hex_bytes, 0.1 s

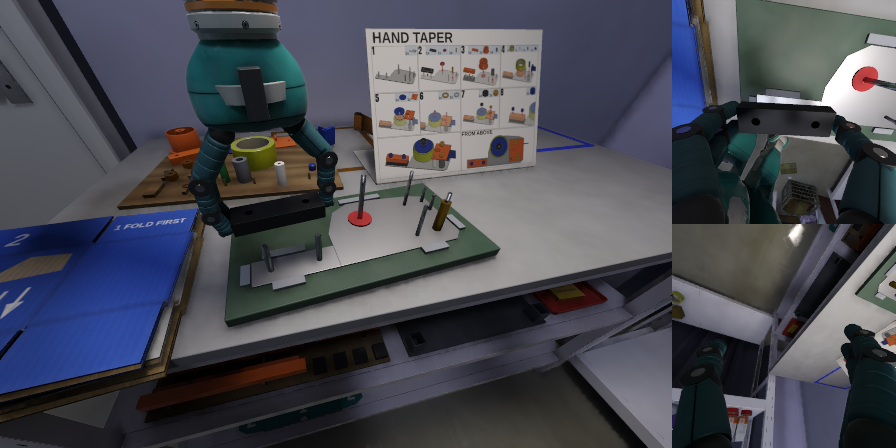R 331 -21 6, 26 94 22, -66 0 75, 126, tips 0 -75 146, 12 74 147, -12 74 147. L -68 148 208, 0 100 0, 94 0 35, 98, tips 0 60 146, 12 -55 146, -12 -56 147. Base. Head 28 40. Camera 254, 0 64 77, 100 0 0

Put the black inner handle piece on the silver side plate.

8008008008008008000008008008008008008008008008007C380B8328057E882C566800800800800800800800800800800800800800800
